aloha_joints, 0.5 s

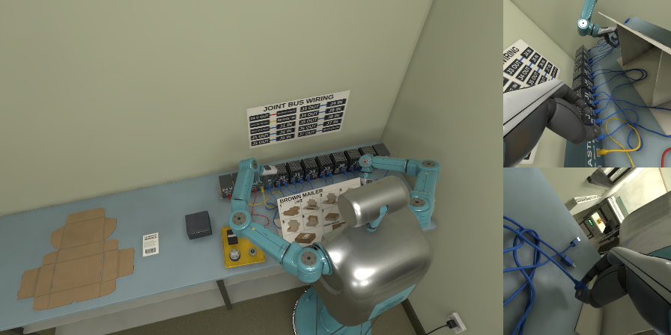R joints 71 60 -88 93 111 -91 -141, 349 -304 54, 5 21 -98, -97 23 0, 3, tips 15 33 124, 17 59 125, 6 44 66. L joints 90 34 -80 70 112 -68 -50, 564 133 218, 1 -2 -100, -15 99 -3, 15, tips 15 -26 124, 15 -68 126, 6 -44 74. Torso joints 351. Base. Camera -277 550 1492, 59 -23 -78, -41 -91 -5
[1.570, 0.586, -1.401, 1.226, 1.949, -1.187, -0.874, 0.16, 0.015, -0.026, 0.124, 0.015, -0.068, 0.126, 0.006, -0.044, 0.074, 1.245, 1.040, -1.537, 1.630, 1.940, -1.585, -2.455, 0.03, 0.015, 0.033, 0.124, 0.017, 0.059, 0.125, 0.006, 0.044, 0.066, 0.351, 0.000, 0.000, 0.000]

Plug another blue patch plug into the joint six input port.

[1.568, 0.586, -1.401, 1.225, 1.949, -1.186, -0.875, 0.15, 0.015, -0.026, 0.124, 0.015, -0.068, 0.126, 0.006, -0.044, 0.074, 1.265, 0.965, -1.423, 1.298, 2.079, -1.457, -2.167, 0.00, 0.017, 0.051, 0.118, 0.019, 0.042, 0.119, 0.006, 0.044, 0.063, 0.352, 0.000, 0.000, 0.000]
